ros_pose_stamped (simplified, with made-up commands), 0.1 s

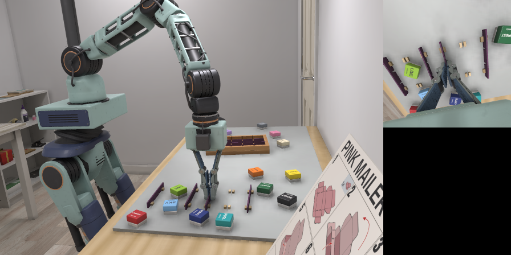R 528 -290 31, 0 -1 -100, 100 2 0, 2. Base. Camera 706 -1052 401, -26 93 -24, 97 25 -8
pose: {position: {x: 0.5283, y: -0.2896, z: 0.0313}, orientation: {x: 0.701, y: 0.713, z: -0.005, w: 0.002}}
gripper: {position: 0.0020}
base: {forward: 0.0000, left: 0.0000, turn_left: 0.000}

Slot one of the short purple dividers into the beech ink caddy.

pose: {position: {x: 0.5290, y: -0.2884, z: 0.0383}, orientation: {x: 0.701, y: 0.713, z: -0.005, w: 0.003}}
gripper: {position: 0.0000}
base: {forward: 0.0000, left: -0.0001, turn_left: 0.000}
